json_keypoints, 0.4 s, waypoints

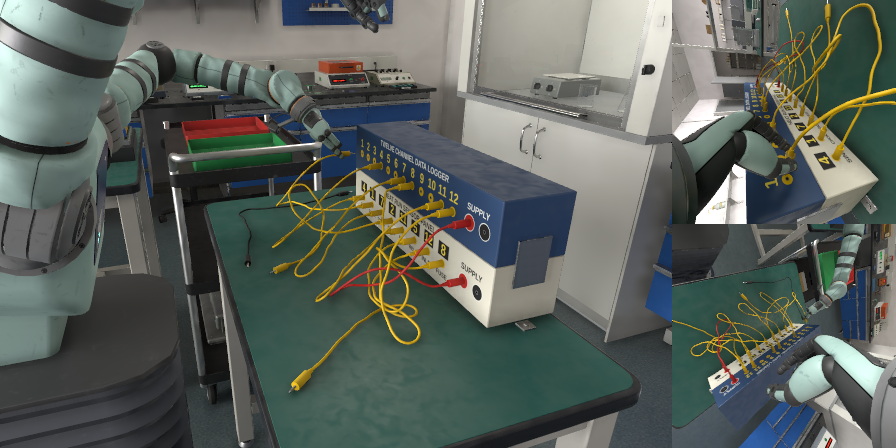R 503 -97 452, 45 -38 -80, 0 90 -43, 9, tips 13 24 104, 13 54 105, 5 37 63. L 600 312 160, 64 -5 -77, 1 100 -5, 2, tips 8 -28 105, 14 -48 106, 5 -38 53. Base. Camera 218 -733 458, 31 87 -39, 94 -34 -1
{"right": {"points": [448.8, -51.3, 548.5, 503.4, -110.3, 458.2, 503.3, -84.5, 445.9], "thumb": [12.8, 24.2, 104.2], "index": [13.2, 54.2, 105.3], "middle": [5.0, 36.6, 62.7]}, "left": {"points": [523.0, 317.7, 251.7, 600.1, 323.2, 159.2, 600.0, 301.4, 160.4], "thumb": [8.2, -28.3, 104.5], "index": [13.8, -47.7, 106.1], "middle": [5.4, -37.6, 52.9]}, "base": [0.0, 0.0, 0.000]}

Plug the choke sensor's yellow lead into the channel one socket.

{"right": {"points": [448.9, -51.6, 548.4, 503.6, -110.6, 458.2, 503.5, -84.6, 445.8], "thumb": [12.9, 24.3, 104.2], "index": [12.4, 55.2, 105.4], "middle": [4.9, 36.6, 62.8]}, "left": {"points": [522.6, 317.3, 251.7, 599.7, 321.8, 159.3, 599.6, 301.8, 160.4], "thumb": [11.6, -38.3, 101.6], "index": [15.3, -37.7, 102.3], "middle": [5.3, -37.6, 53.1]}}
